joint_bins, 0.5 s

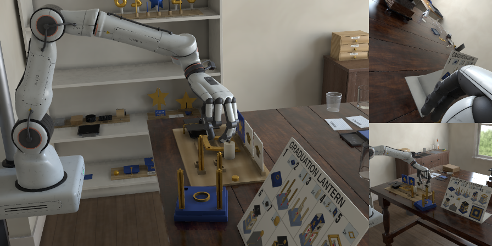R joints 1 10 100 -67 67 54, 639 -151 205, -7 -20 -98, 60 -79 12, 33, tips 21 39 177, 34 93 178, 9 94 178, -14 57 93, -30 55 85. Torso joints 531. Base. Camera 405 -1478 778, 9 93 -37, 99 -12 -4

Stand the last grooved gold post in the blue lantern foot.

90 115 145 125 144 124 64 128 128 128 128 128 128 128 128 128 128 128 128 128 128 128 128 128 128 128
